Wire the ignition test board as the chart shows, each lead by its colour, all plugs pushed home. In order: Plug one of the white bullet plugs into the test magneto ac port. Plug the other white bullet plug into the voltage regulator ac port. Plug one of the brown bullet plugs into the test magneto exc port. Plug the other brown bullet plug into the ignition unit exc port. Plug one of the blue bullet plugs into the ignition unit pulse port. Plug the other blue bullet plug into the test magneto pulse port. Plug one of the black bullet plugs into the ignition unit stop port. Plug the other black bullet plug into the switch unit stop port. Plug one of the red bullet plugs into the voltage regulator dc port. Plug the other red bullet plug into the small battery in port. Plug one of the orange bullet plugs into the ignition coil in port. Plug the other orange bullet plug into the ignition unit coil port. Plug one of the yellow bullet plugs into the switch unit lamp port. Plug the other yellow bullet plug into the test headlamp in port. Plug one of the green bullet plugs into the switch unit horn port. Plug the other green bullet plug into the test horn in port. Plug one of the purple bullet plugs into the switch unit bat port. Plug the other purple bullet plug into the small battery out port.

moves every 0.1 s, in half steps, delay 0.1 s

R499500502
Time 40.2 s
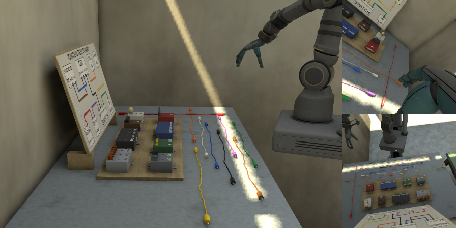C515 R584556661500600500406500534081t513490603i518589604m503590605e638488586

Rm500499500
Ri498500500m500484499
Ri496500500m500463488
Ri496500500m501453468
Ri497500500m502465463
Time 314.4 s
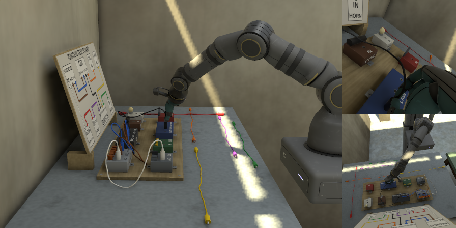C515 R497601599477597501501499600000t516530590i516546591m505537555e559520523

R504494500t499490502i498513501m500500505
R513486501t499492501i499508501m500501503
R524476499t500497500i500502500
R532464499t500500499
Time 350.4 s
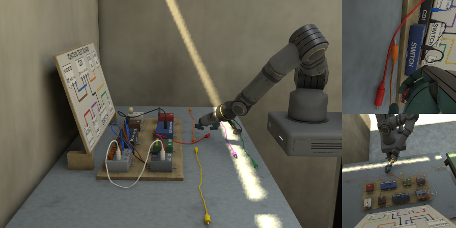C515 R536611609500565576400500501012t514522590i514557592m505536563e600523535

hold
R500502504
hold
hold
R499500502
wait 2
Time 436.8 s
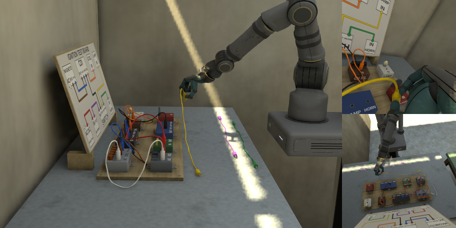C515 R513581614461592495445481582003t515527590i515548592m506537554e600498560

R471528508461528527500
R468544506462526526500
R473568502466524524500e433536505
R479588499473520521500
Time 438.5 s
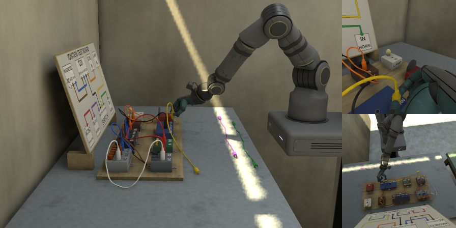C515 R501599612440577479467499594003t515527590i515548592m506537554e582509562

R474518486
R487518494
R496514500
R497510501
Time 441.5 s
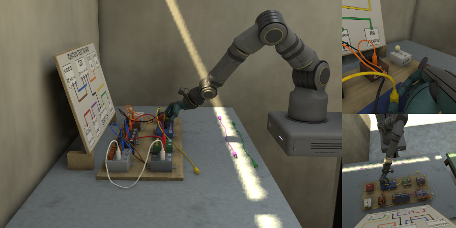C515 R496603608445581480463498593009t516523590i515551592m506538553e578513561

R496484502519476460500m500500505
R497482501519476460500m499500505
R496482502519476460500
R497480501517476461500m500499504
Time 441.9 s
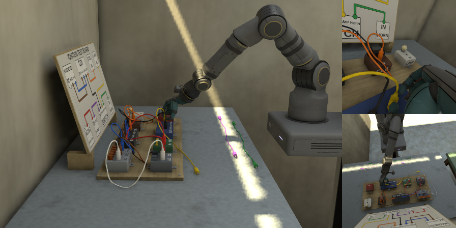C515 R496601608466592483451498587010t515524591i514555592m505538559e579509566

R497484501514482471500i500500499
R499490502
hold
hold
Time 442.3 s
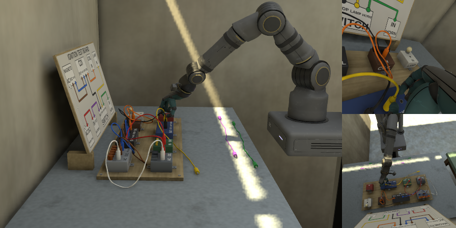C515 R496599608481597487444500583010t515524591i514555591m506537562e580506572

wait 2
R497500498t500505500i501495500
R493500496
R492500495
Ri500495500
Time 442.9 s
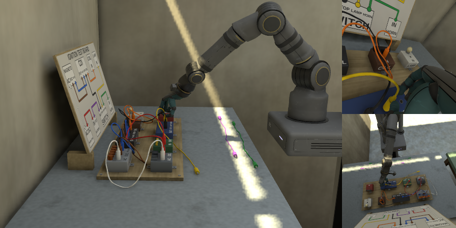C515 R496599608482597487443500582006t515526591i515553591m506537562e580506572

hold
Rt500501500i501495500
R503500502t500503500i501495500
R505500503t500504500i501495500
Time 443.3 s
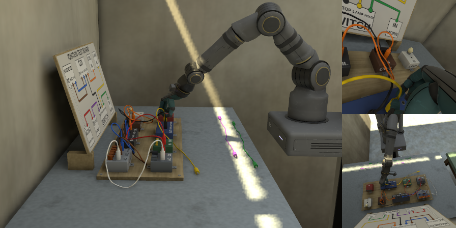C515 R495599608482597487443500582000t515529591i516547592m506537562e579507572

R507500504t500503498i500496498
R507502504t501514492i502487491m500500498
R503504502t503522485i504480484m500500497
R502506501t504525482i506478481
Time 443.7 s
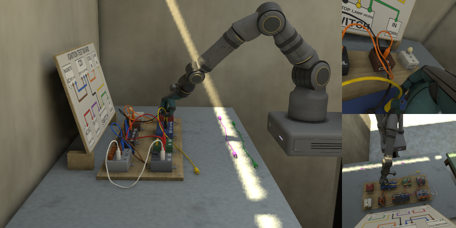C515 R496599608482597487443500582000t515530591i516545592m506537562e580506572

R499510502m500500497
R499512502
R499516502m500500497
R500518500i506478480
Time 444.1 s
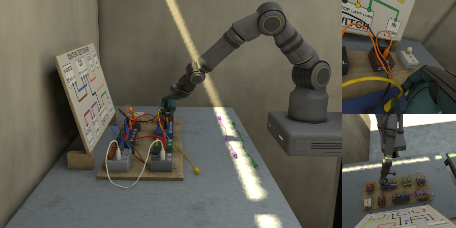C515 R496599608481597487443500582000t515530591i516545592m506537559e580506572

R500520500
R500522500m500500498
R500524500
R500522500
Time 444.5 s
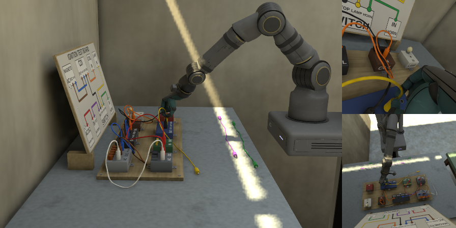C515 R496600608481597487443500582000t515530591i516545592m506537556e579507572

R500518500m500500498
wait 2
R500514500i506478481m500501499
R500510500t503518489i504484488m500500501
R499504502500500500500t501504496i501499496m500500505
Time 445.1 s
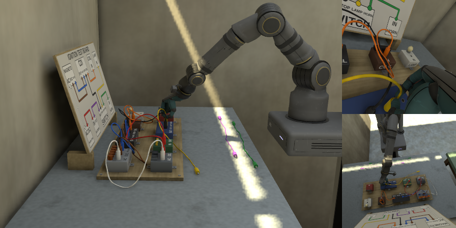C515 R496601608481597487443500582000t515530591i516545592m506537553e579507571

R501500503t500493500i499510499m500499507
R506494506t499491500i498512500m500499507
R512486510t499490501i498512501m499500505
R519476515t499495501i499505501
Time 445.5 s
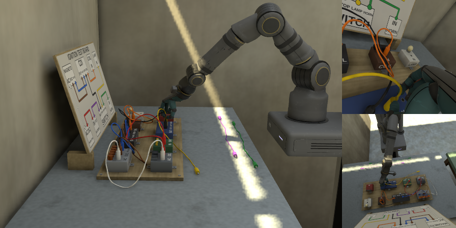C515 R496601609481597487443500582009t515524590i515555591m506536561e579507571

R526464519t500499500i500501500
R526436519t500501500i500499500
R526408519
R522390514
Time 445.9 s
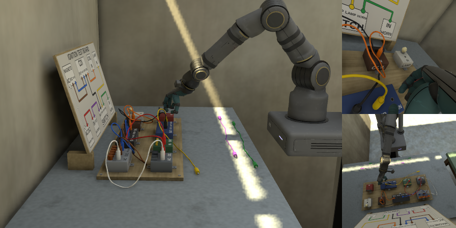C515 R500595611481597487443499582013t514522590i514557591m505537562e583503573

R519388512
R514400511e560460536
R511418509
R507446507
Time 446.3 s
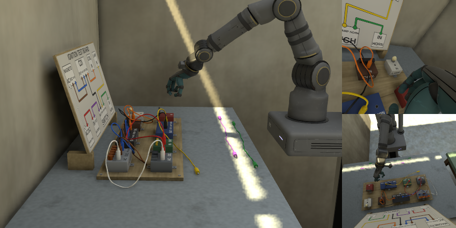C515 R503578613481597487443499582012t514522590i514557591m505537562e593496577

R504470505
hold
hold
hold
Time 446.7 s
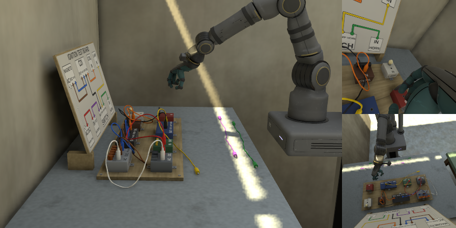C515 R504573613481597487443499582012t514522590i514557591m505537562e597493580

hold
hold
hold
R500502500
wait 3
B501500500
B508500500
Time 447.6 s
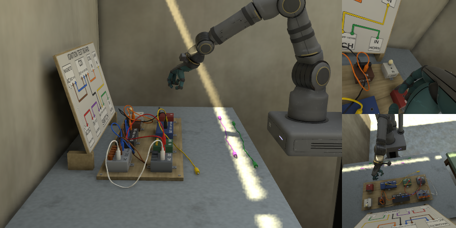C515 R504573613481597487443499582012t514522590i514557591m505537562e597493580

B519500500
B526500500
B520500500
hold
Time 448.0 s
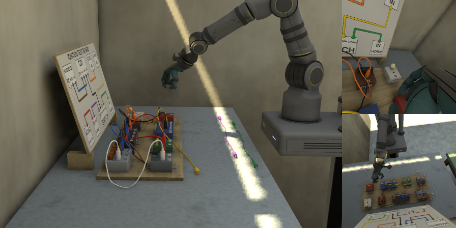C515 R496574613481597487443500582012t514522590i514557591m505537562e591493580

hold
R504496500
hold
hold
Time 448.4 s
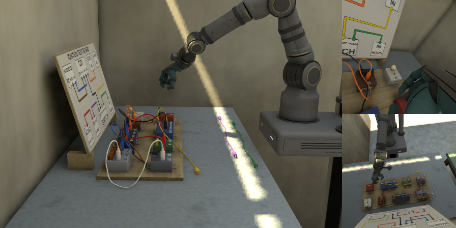C515 R496573613481597487443499582012t514522590i514557591m505537562e589493580

hold
hold
R506504475498508496500
R512508451497516493500
R519514429494528487500
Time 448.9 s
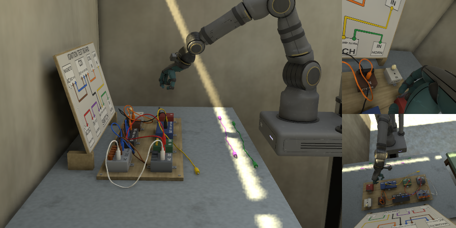C515 R496574612481597487444500583012t514522590i514557591m505537562e589493580

R520514420494538484500
R521516419491544480500
R519514417491546477500
R521516419491548477500
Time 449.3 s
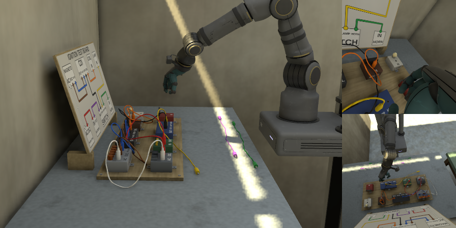C515 R499576602486598487458506591012t514522590i514557591m505537562e589494574

R521516419491548477500
R522516417491548477500
R521516419490548479500
R522516417490546479500
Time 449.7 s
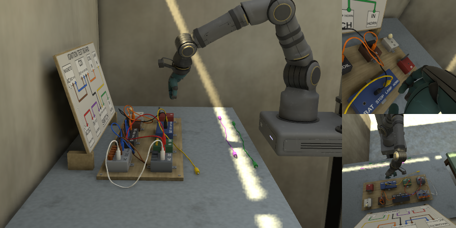C515 R503578588494599484487515598012t514522590i514557591m505537562e585498568

R521514419490546479500
R521514419491546477500
R521516419489548476500
R521516419489548476500
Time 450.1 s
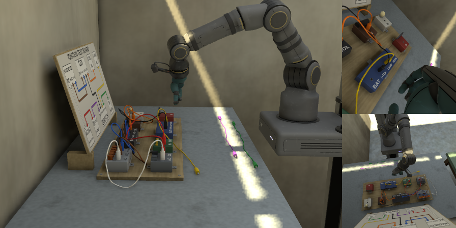C515 R506581575501598480513520597012t514522590i514557591m505537562e580503563

R520516420490548479500
R522516421490546479500
R522516421490546479500
R523516420491546477500
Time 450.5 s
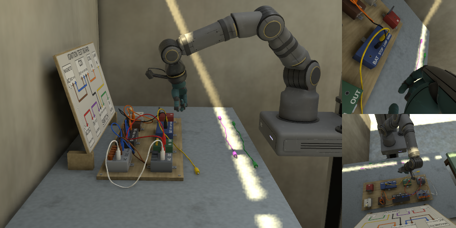C515 R509583562506596474539522590012t514522590i514557591m505537562e574510560

R522516421489548476500
R522516421489548476500
R522518421490548479500
R522520421490548479500
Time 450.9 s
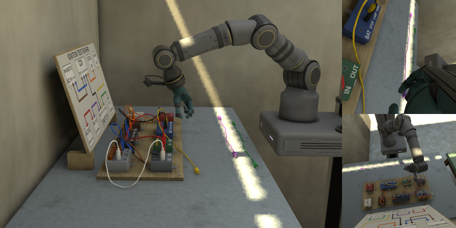C515 R513586550510594467562520576012t514522590i514557591m505537562e570516558

R523524422490548479500
R522528424490548479500
R523532427490548479500
R521538430488548478500
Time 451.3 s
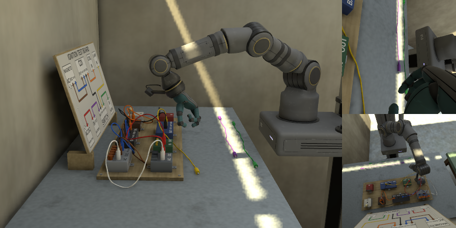C515 R516589538510591460581515557012t514522590i514557591m505537562e566522557

R518546434488548478500
R517558444488546478500
R513566454490546479500
R512576463491542480500
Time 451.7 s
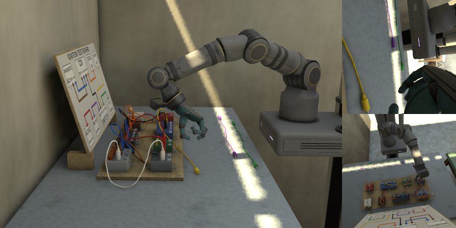C515 R519597527510588453594508534012t514522590i514557591m505537562e563527557

R509580470492538483500
R508572479
R504556490
R502534497498506499500
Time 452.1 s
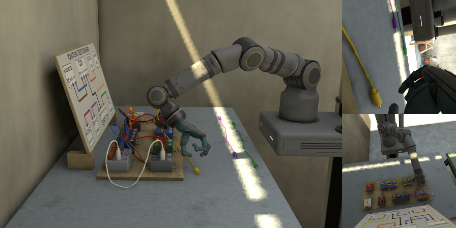C515 R521607523508585448598501517012t514522590i514557591m505537562e560533557

hold
hold
hold
hold
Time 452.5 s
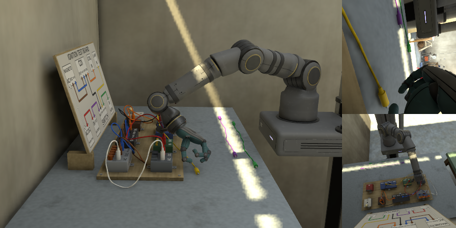C515 R521611522507585448599500515012t514522590i514557591m505537562e560535557

hold
hold
hold
R501496503
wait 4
R500508500
R500518500501500498500
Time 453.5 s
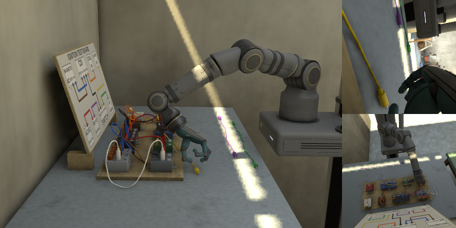C515 R521611522507585448599500515012t514522590i514557591m505537562e560535557

R501528498
R500530500
R500526500
R500522500
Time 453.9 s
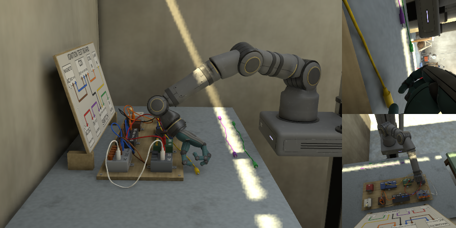C515 R521614522508585448599500515012t514522590i514557591m505537562e559538557

R502518501
hold
R501508503
R499504502
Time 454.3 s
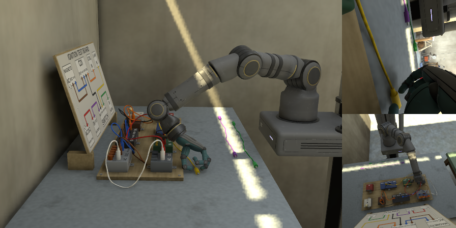C515 R521617522508585448599500515012t514522590i514557591m505537562e558540557

hold
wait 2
R500506500t502504500i501495500
hold
R500508500i500495500
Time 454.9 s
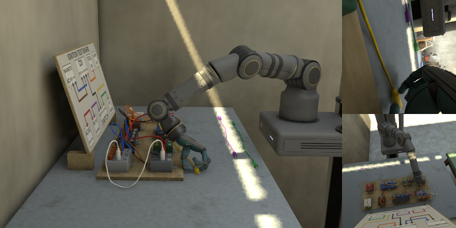C515 R521618522508585448599500515009t514525590i515555592m505537562e558540557

Ri500495500
Rt500501500i500495500
Rt500502500i501495500
Rt500499500i500499500
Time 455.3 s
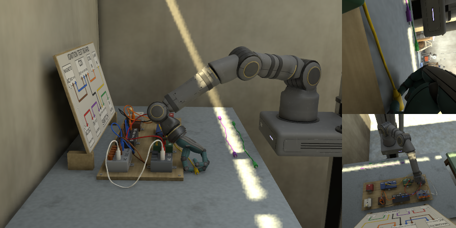C515 R521619521508585448599500515004t515527590i515550592m505537562e558541557

R499500502t500504498i501495497m500500499
Rt501510495i502490494m500500497
Rt502514493i503487492
Rt501509496i502491495m500500497
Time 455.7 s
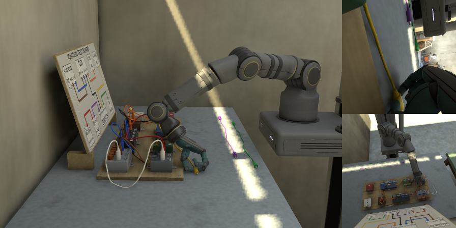C515 R521619521508585448599500515002t515528590i515549591m505537560e558541557

Rt500504498i501495498m500500497
hold
Rt500505498i500494497m500500497
Rt501507497i501493496
